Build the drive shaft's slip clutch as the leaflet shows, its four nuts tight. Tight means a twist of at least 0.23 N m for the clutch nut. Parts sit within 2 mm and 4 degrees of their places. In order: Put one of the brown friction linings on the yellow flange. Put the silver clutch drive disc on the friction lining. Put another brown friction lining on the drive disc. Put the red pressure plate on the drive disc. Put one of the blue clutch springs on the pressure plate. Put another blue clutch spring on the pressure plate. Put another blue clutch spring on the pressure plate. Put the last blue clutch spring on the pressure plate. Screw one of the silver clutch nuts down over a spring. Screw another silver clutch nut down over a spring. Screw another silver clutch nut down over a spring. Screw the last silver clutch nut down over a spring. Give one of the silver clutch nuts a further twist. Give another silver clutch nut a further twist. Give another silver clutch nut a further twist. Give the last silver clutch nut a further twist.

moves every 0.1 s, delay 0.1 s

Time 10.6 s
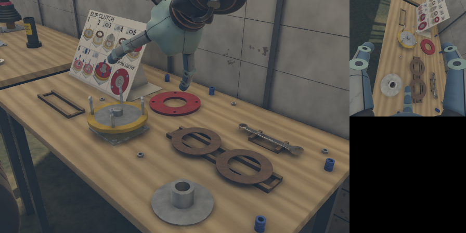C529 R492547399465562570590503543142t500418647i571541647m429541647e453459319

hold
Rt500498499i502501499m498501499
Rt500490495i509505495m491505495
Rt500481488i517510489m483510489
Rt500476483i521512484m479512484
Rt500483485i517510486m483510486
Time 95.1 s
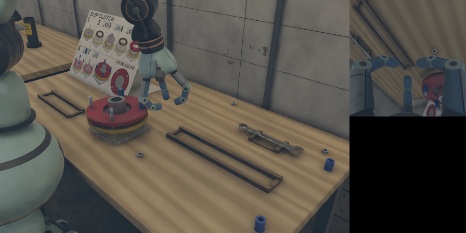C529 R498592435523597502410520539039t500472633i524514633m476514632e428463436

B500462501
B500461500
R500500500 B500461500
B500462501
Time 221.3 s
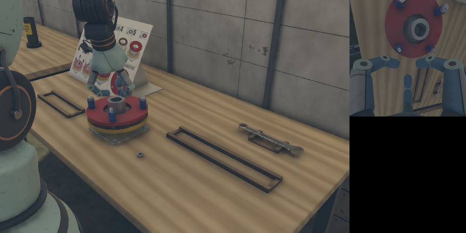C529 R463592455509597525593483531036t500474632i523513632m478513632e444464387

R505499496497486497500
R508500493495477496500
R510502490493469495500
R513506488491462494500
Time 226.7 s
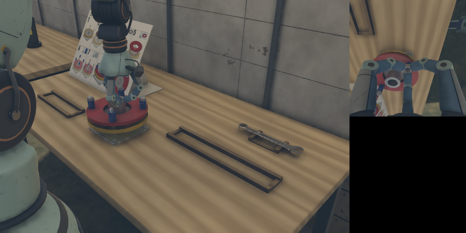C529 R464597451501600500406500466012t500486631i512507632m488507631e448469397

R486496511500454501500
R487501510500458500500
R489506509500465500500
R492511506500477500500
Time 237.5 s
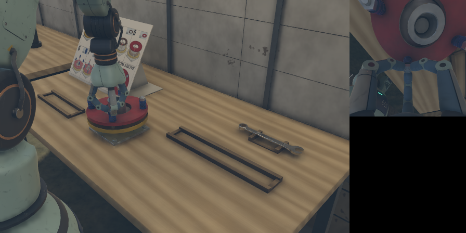C529 R457608457500600500595500469012t500486632i511507632m488508632e448475408

R499500499500559500500
R499500499500558500500
R499500499500555500500t500505497i491496494m507496495
R499500500500534500500t500502499i497499498m502499499
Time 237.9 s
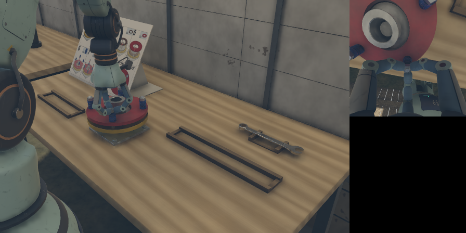C529 R457608457500600500537500407012t500485632i511507632m488507632e448475407

R499500500500512500500t500499500i501501500m499501500
Rt500497500i502502500m497502500
Rt500495500i503502500m496502500
hold
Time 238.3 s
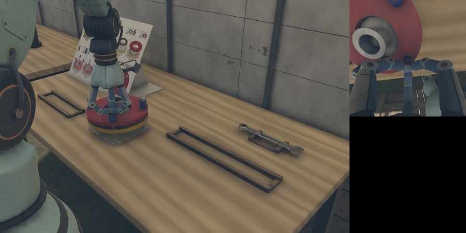C529 R457608457500600500507500400016t500484632i513508633m487509632e448475407

Rt500499500
Ri502501500m498500500
R500499500500496500500t500500501i502501500
R500499500500476500500t500499500
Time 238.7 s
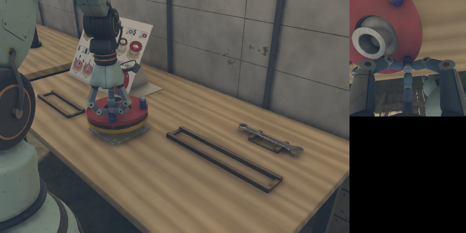C529 R457608457500600500507500400022t500481632i516509633m484510632e448475407

R500500501500454500500t500499500
R500500501500443500500
R500500500500441500500
R500500500500441500500
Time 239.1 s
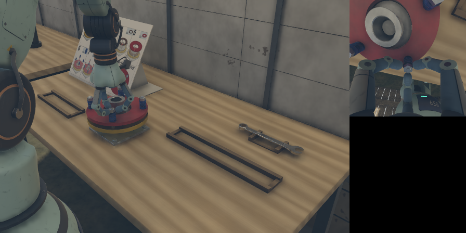C529 R457608457500600499560500420024t500480632i517510633m483510632e447475408

R500500500500442500500
R500500500500442500500
R500500500500441500500
R501500500500441500500
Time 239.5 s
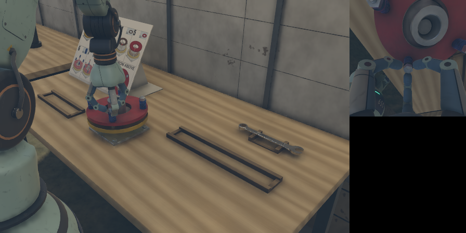C529 R457608457500600499600500497024t500480632i517510633m483510632e447475408

R501500500500441501500
R500500500500442501500
R500500500500441500500
R500500500500441500500
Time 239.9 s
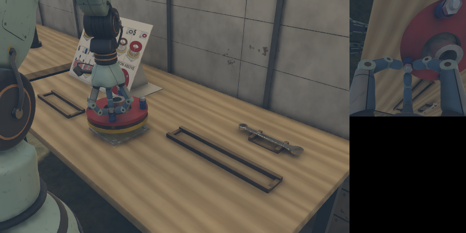C529 R457608457500600500565500576024t500480632i517510633m483510632e448475407

R500500500500442500500
R500500500500442500500
R500500500500441500500
R500500500500442500500
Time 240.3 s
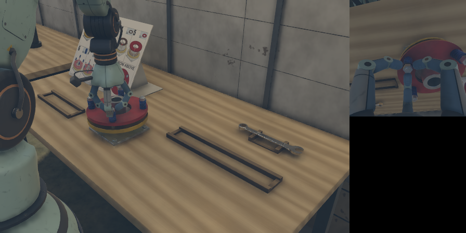C529 R457608457500600500482500598024t500480632i517510633m483510632e448475407

R500500500500441500500
R500500500500442500500
R500500500500440500500
R500500500500441500500
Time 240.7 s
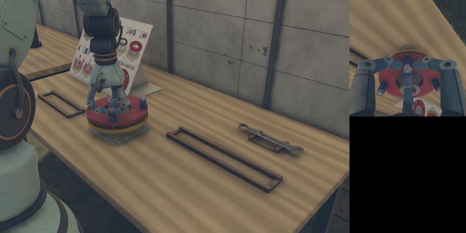C529 R457608457500600500413500549024t500480632i517510633m483510632e448475407

R500500500500442500500
R500500500500441500500
R500500500500445500500t500505500i496497500m504498500
R500500500500466500500
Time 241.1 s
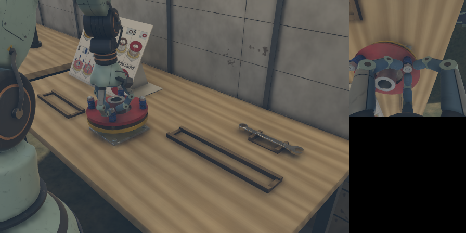C529 R457608457500600500407500463024t500480632i517510633m483510632e448475407

R500500500500487500500t500505500i496497500
Rt500504500i495497499m504498500
Rt500499500i499500500m504498500
Rt500500499i497499498m502499499
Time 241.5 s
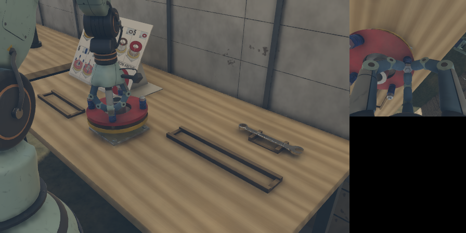C529 R457608457500600499423500437014t500485633i513507633m487508633e448475407

Rt500504497i493496495m506497495
Rt500506496i492495494m507496494
Rt500505497m506496495
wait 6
R500499500500525500500
R500499500500549500500
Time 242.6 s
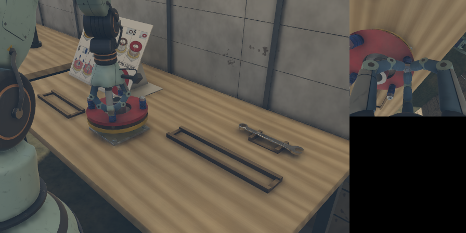C529 R457608457500600499419500441013t500485632i512507632m488507632e448475408

R500499500500557500500
R500500500500559500500t500505497i492496495m507495495
R500500500500560500500t500506497i491495494m508495494
R501499500500559500500t500507496i490495493m509494493
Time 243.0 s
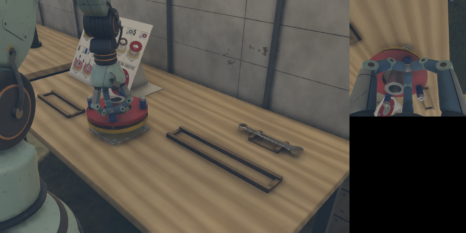C529 R457608457500600500403500523012t500485632i512506632m488507632e448475408

R501499500500559500500
R500499500500559500500t500506496
R500499500500559500500
R500499500500559500500
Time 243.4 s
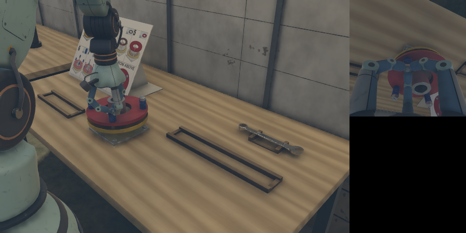C529 R457608457500600500457500590012t500486632i512506632m488507632e448475407

R500500500500558500500
R500500500500558500500
R500499500500559500500
R500499500500558500500
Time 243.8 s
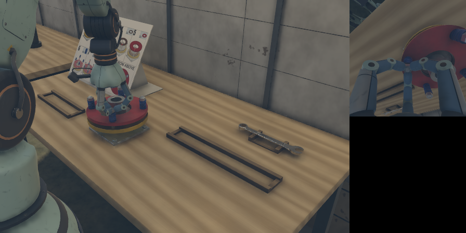C529 R457608457500600500542500591012t500486632i512506632m488507631e448475408

R500499500500559500500
R500499500500559500500
R500499500500558500500
R500499500500558500500
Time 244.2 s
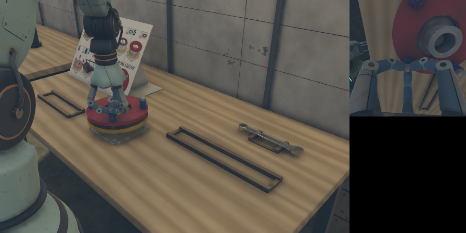C529 R457608457500600499597500524012t500486632i512506632m488507631e448475408

R500499500500559500500
R500499500500559500500
R500499500500558499500
R500499500500558499500
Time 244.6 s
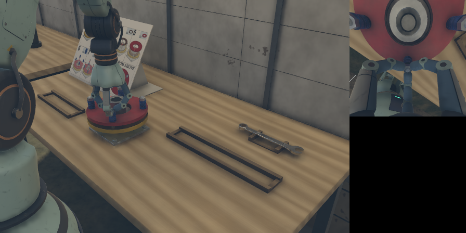C529 R457608457500600499580500440012t500486632i512506632m488507631e448475408

R500499500500559500500
R500499500500555500500t500505497i493496495m506495495
R500499500500534500500t500502499i497499498m502498498
R500499500500512500500t500499500i501500500m499501500
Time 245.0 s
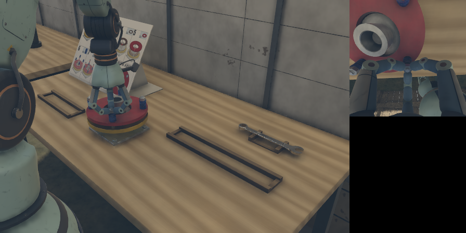C529 R457608457500600499511499401012t500486632i512506632m488507631e448475408

Rt500497500i503501500m497502500
R500500500t500496500i504502500m497502500
hold
Rt500498500i502502500m498501500
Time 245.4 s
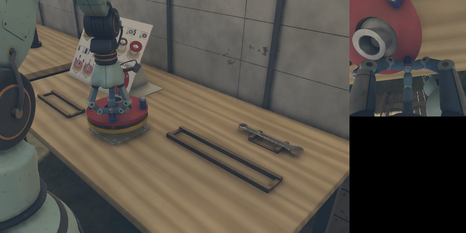C529 R457608457500600500506500400019t500482632i516508632m485509632e448475408

Rt500499500
R500500500500496500500t500499500i501501500
R500500500500475500500m499500500
R500499500500453500500m499500501
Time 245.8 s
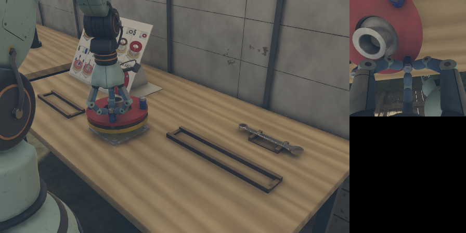C529 R457608457500600499514500401023t500481632i517509632m484510632e448475408

R500499500500444500500
R500500500500441500500
R500500500500441500500
R500500500500441500500
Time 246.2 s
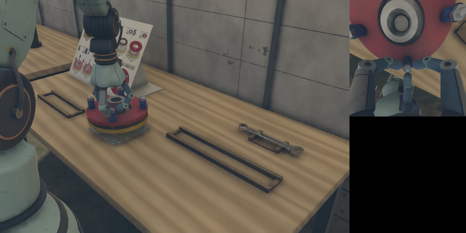C529 R457608457500600499583499444024t500480632i517510633m483510633e448475408

R500500500500441500500
R500500500500442501500
R500500500500442501500
R500500500500442500500
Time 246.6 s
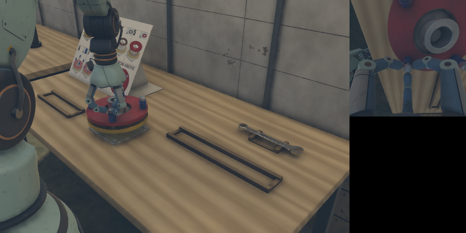C529 R457608457500600500596500529024t500480632i517510633m483510633e448475407

R500500500500441500500
R500500501500441500500
R500500501500441500500
R500500500500442500500
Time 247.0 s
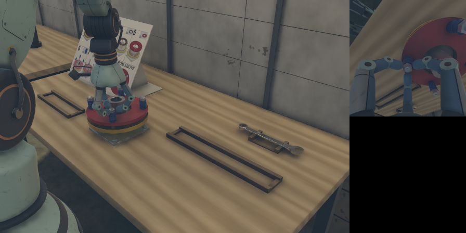C529 R457608457500600500537500593024t500480632i517510633m483510633e448475408

R500500500500442500500
R500500500500441500500
R500500500500441500500
R500500500500442500500
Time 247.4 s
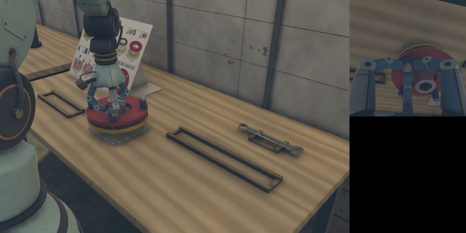C529 R457608457500600500452500588024t500480632i517510633m483510633e448475408

R500500500500442500500
R500500500500442500500
R500500500500440500500
R500500500500441500500
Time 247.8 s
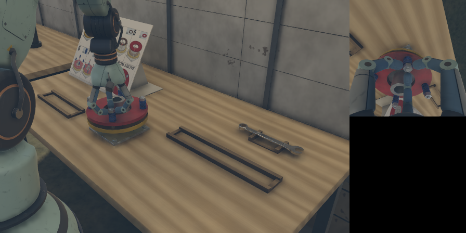C529 R457608457500600500402500518024t500480632i517510633m483510633e448475408

R500500500500441500500
R500500500500446500500t500505501i496498500m505498500
R500500500500467500500
R500500500500488500500i496498500m505497500
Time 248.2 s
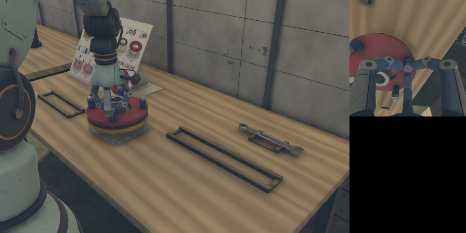C529 R457608457500600499419500441020t500483633i516509633m485509633e448475408

Rt500504500i496498500m504497500
Rt500500499i499500499m501499499
Rt500503497i495498496m504497496
Rt500506495i492495493m508495493
Rt500508495i490494493m511494492
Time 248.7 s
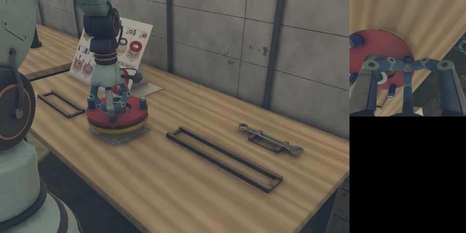C529 R457608457500600499422500437014t500485633i514508632m487507633e448475408

Rt500507496
Rt500506496
hold
hold
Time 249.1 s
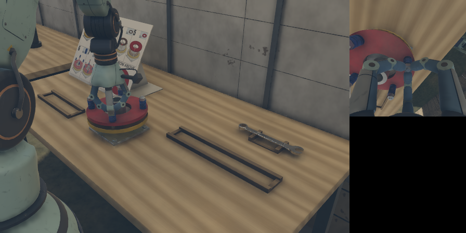C529 R457608457500600499422500438012t500486632i513507632m488507632e448475408

R500500500500522500500t500510493i485492489m515491488
R500500500500544500500t500514490i481489484m519489483
R500499500500552500500i480490484
R500499500500553500500
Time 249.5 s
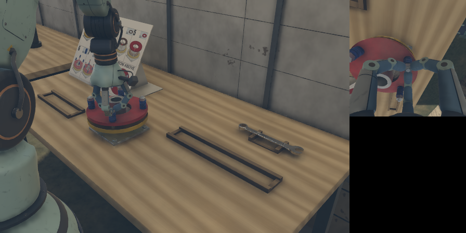C529 R457608457500600500406500465012t500487632i513507631m489507632e448475408

R500499500500553500500
R500499500500553500500
R500499500500553500500
R500499500500553500500
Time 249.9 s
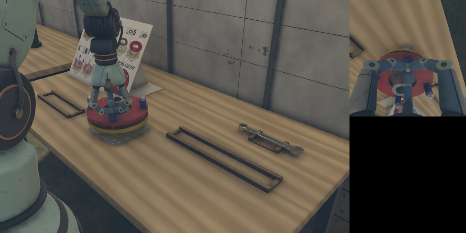C529 R457608457500600500410500543012t500487632i513507632m489507632e448475408

R499499500500553500500
R499499500500553500500
R499499500500554500500
R499499500500553500500
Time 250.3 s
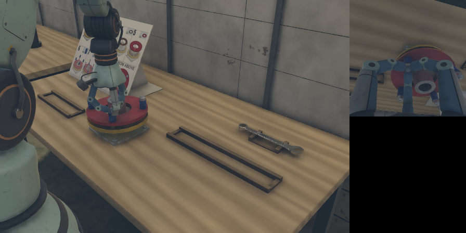C529 R457608457500600500468500595012t500487632i513507632m489507632e448475408

R500499501500553500500
R500499501500553500500
R500499501500552500500
R500499501500552500500
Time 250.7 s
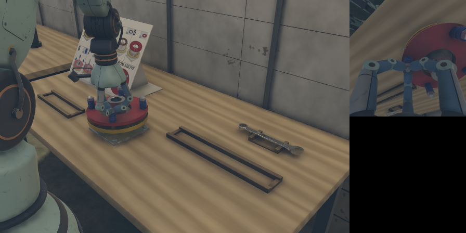C529 R457608457500600500545500589012t500487632i513507632m489507632e448475408

R500499501500540500500
R500499501500528500500
R500499501500522500500
R500500501500520499500i479491482m518487482
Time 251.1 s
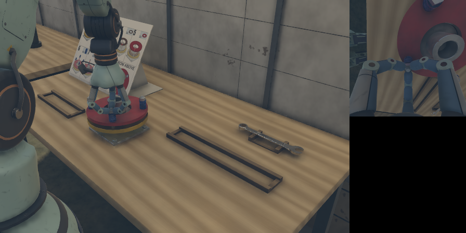C529 R457608457500600500588500547012t500486632i514506632m489508632e448475408

R500500502500516499500
R500500502500510500500
R500500502500508500500
R500500502500508500500i477493482m517485482
